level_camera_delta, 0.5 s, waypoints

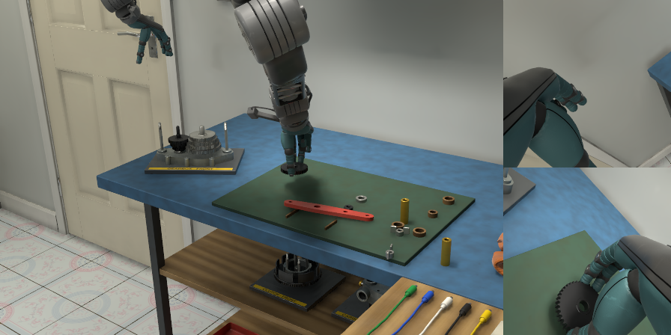R 71 603 1475, 0 100 0, 25 0 97, 54, tips 14 12 124, 24 80 126, 6 81 125, -10 41 57. L -321 461 2059, 0 100 1, -70 1 -72, 96, tips 15 12 123, 21 -106 124, 4 -106 125, -13 -107 122. Base. Camera 1473, -2 38 92, 100 5 0

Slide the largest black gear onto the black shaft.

R403437570499500500485t503527495i498481497m501491499r500500500 L500500500 B500500500
